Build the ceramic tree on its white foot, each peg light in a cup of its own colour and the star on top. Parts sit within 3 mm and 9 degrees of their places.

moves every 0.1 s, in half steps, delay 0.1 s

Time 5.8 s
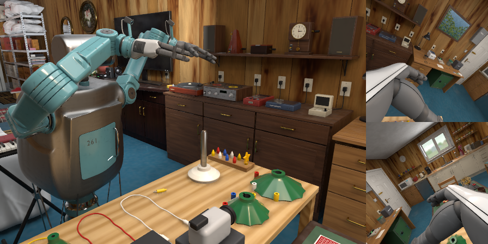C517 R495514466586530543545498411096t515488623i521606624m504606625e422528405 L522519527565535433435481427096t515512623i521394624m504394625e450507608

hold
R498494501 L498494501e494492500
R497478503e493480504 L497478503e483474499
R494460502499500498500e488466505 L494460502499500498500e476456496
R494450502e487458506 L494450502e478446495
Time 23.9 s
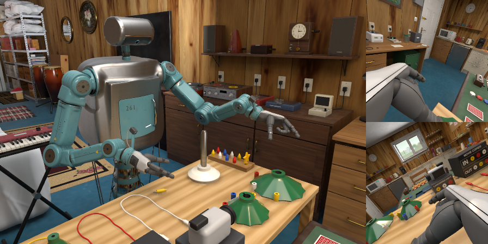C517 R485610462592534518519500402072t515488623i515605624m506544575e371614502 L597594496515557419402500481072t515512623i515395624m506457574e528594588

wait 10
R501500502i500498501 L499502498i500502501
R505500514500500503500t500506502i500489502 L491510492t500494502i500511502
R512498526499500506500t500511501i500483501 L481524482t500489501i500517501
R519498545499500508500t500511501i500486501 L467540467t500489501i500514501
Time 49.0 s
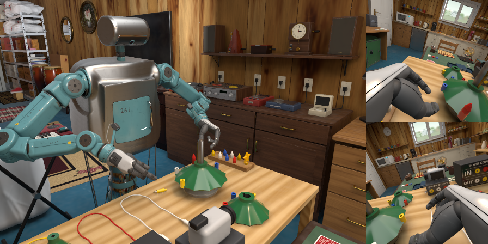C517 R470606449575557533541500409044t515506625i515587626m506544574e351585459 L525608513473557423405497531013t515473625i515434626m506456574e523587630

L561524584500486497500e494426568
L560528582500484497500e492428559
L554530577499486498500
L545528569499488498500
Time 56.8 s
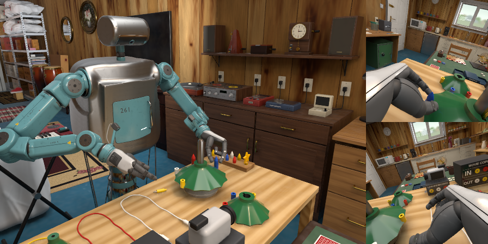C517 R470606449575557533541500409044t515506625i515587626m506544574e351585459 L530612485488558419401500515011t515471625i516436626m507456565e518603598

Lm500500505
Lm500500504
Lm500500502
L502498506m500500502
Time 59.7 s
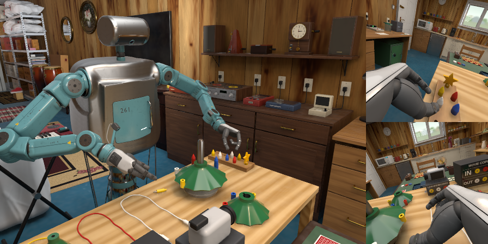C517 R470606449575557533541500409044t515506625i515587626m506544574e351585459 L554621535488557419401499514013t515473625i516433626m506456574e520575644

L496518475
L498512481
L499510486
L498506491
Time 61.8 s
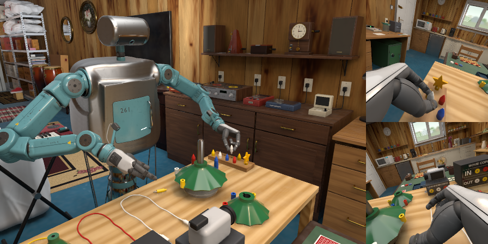C517 R470606449575557533541500409044t515506625i515587626m506544574e351585459 L551617526489557419401499514002t515467624i516442626m506456568e522579639

L450436445500504500500e517522460
L444438440500504500500e513534445
L440444438500504500500t502487496m500500497e511542432
L436454436e507550420
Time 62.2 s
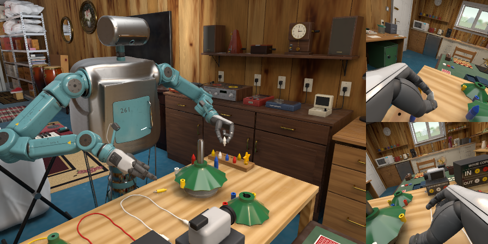C517 R470606449575557533541500409044t515506625i515587626m506544574e351585459 L541603514487557419401500516002t515467624i516442626m506456566e526582631

L430468435500504500500e498554411
L425478434500504500500m500499499e489554406
L420490435499504498500e477552404
L419500436500504500500e470548407
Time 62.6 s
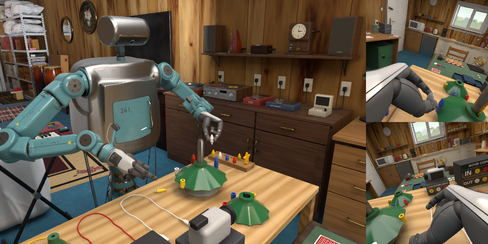C517 R470606449575557533540500409044t515506625i515587626m506544574e351585459 L525597500485557419402500518003t515467624i516442626m506455563e526593612

L420508438500504500500e464542412
L418514439e457538417
L420516440498504501500e452532423
L420516440e450526427
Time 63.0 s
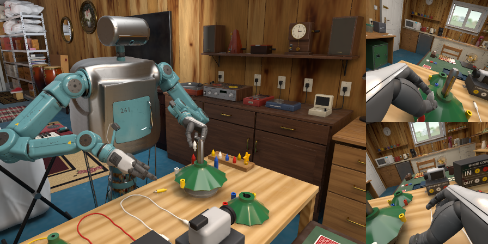C517 R470606449575557533540500409044t515506625i515587626m506544574e351585459 L510598488483557420402500520003t515467624i516442626m506455563e518603593

L429522449500502500500e454518439
L444530460
L466534475500502500500
L484532489
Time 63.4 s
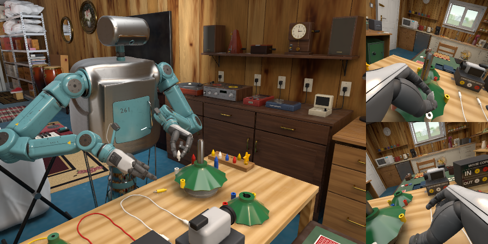C517 R470606449575557533541500409044t515506625i515587626m506544574e351585459 L493604476482557420402500522003t515467624i516442626m506455563e508607580

L496522498
L498512501
hold
hold
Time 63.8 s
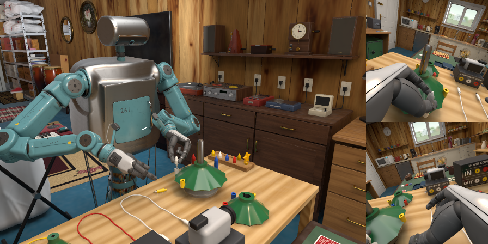C517 R470606449575557533541500409044t515506625i515587626m506544574e351585459 L492608476481557420403500523003t515467624i516442626m506455563e506609581

hold
L502500499501500502500
L502502496505500504500
L502506496
L502508499501500502500
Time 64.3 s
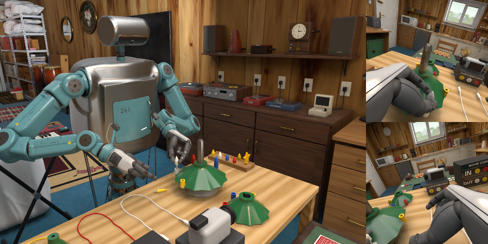C517 R470606449575557533541500409044t515506625i515587626m506544574e351585459 L492608475480558421403498523003t515467624i516442626m506455563e506609580

L500510500t503487496
L500510500
L500510500
L500510500
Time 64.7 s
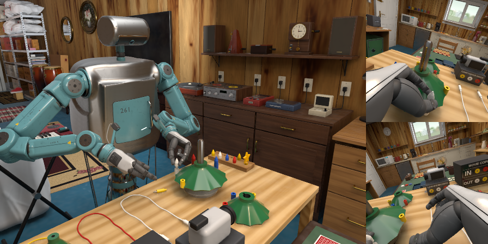C517 R470606449575557533541500409044t515506625i515587626m506544574e351585459 L492610475480558421403497523003t516467624i516442626m506455563e505609580

L500510500
L500508500
L500506500
L500504500
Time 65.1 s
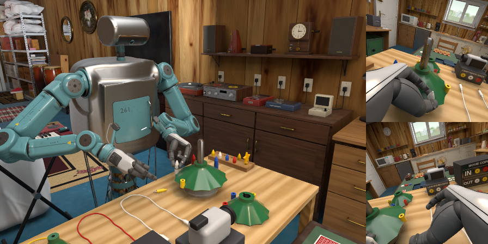C517 R470606449575557533541500409044t515506625i515587626m506544574e351585459 L493612475480558421403498523003t516467624i516442626m506455563e505609581

hold
hold
Lt501490498i501510497
Lt500497499i500503499
Lt500501500i500499500
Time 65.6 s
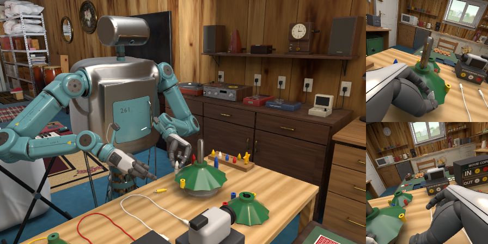C517 R470606449575557533541500409044t515506625i515587626m506544574e351585459 L493613475480558421403497523003t516467624i516442626m506455563e505610582

Lt500501500
Lt500502500i500498500
Lt500502500i500498500
Lt500506500i499493500m500500502
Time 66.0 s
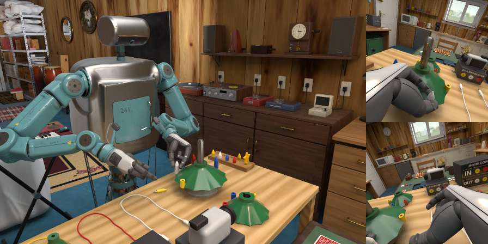C517 R470606449575557533541500409044t515506625i515587626m506544574e351585459 L493613475480558421403497523006t516469624i516440626m506455563e505610582

Lt500505500m500499504
Lt499502500m500501507
Lm500503506
L501498502i500500499m500501506
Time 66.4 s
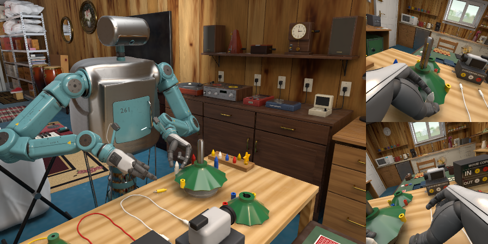C517 R470606449575557533541500409044t515506625i515587626m506544574e351585459 L493613475480558421403497523014t516474624i515434626m506455566e505609582

L503492510501500502500m500501504e511494504
L507484522e517494512
L516472538m500500502e521494524
L526462551500498500500e525492533
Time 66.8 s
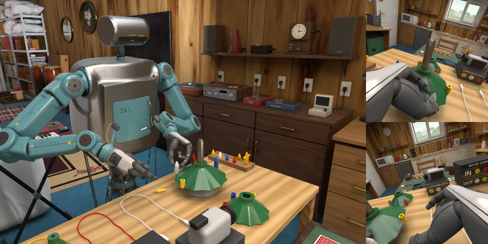C517 R470606449575557533541500409044t515506625i515587626m506544574e351585459 L493611477480559421403497523012t515473624i515433625m506457573e507609583

L547456555502494499500e535484539
L566458558503492498500e542476546
L579470561503492498500e545472559
L583488563502490499500e543470573
